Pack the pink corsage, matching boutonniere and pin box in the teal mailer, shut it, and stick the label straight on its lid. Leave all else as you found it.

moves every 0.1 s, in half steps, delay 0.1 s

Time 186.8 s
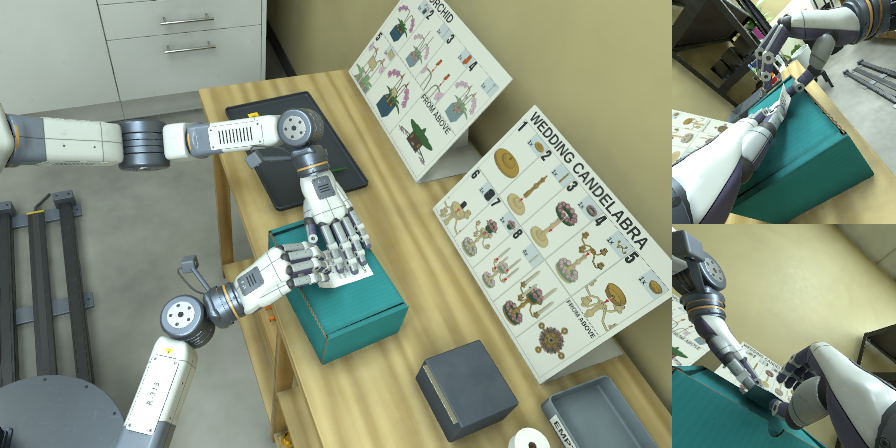C550 R511689384583537541534407516028t515523624i521565625m503565625r488565621l472566610e444710280 L516708408512597480455523586030t555396574i527357597m504346601r482355598l460377585e427693449

R490498493
R488498492t499503499r500501500
R485500491t499504499 Lm499510510
R483500492t499506499e499500487
R483500492t499507500 Lm497509510
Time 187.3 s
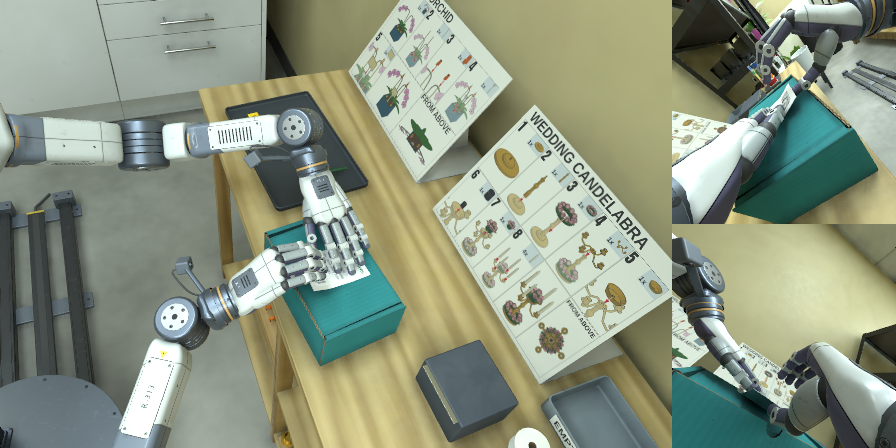C550 R509689383583537541533407516036t515518623i521569625m504569625r487570621l473571610e443711279 L516708408512597480456523587030t555396574i529357597m507346602r483356598l460377585e427694449

R483498490t499507500 Lm495510510
R480498489t499507500 Li497507507r498502502
Rt500503500 Li497506506m494509509r498502502
R502504499t501500501 Lm494510509
Li498505505m495510510r500501502
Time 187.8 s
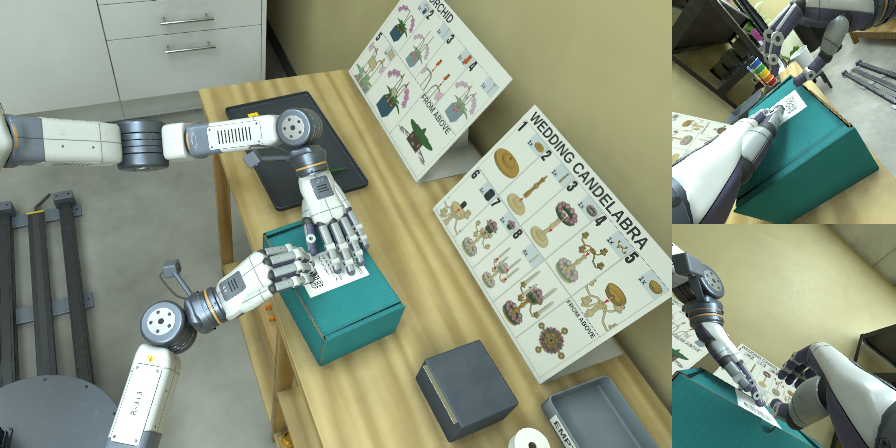C550 R505688380583537541533407516029t514526623i521569625m504569625r487570621l473571610e442711276 L516708408512597480456523587029t555396574i527358599m506346602r482356598l460377585e427694449

Lm494511510
Rt500499500 Lr500501502
Li498505505r500502502
R506506504 Li498504505m494511511r501504504
R508506503
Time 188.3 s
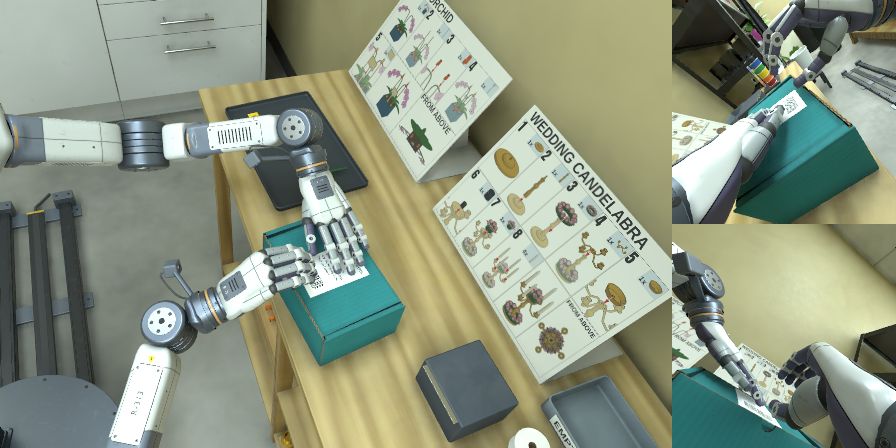C550 R505688380583537541534407516030t515524624i521569625m504569625r487570621l473571610e442711276 L516708408512597480457523587029t555396574i527358598m506347601r482355598l460377585e427694449

R508506503 Li498503504m493512511r501501501
Lm493511511
Li498505505
hold
R502500499
